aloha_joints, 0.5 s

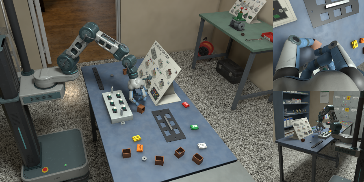R joints 7 25 30 97 15 31 112, 612 -350 83, 18 -38 -91, -90 -45 0, 47, tips 0 -33 157, -4 0 140, 0 33 158, 23 0 98. Torso joints 594. Base. Camera 190 -1453 1045, 27 75 -60, 95 -31 3
[0.120, 0.431, 0.528, 1.694, 0.264, 0.534, 1.948, 0.29, 0.000, -0.033, 0.157, -0.004, 0.000, 0.140, 0.000, 0.033, 0.158, 0.023, 0.000, 0.098, 0.594, 0.000, 0.000, 0.000]

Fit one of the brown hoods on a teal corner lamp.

[0.058, 0.481, 0.473, 1.904, 0.286, 0.211, 1.936, 0.29, 0.000, -0.033, 0.157, -0.014, 0.000, 0.134, 0.000, 0.033, 0.157, 0.023, 0.000, 0.098, 0.594, 0.000, 0.000, 0.000]
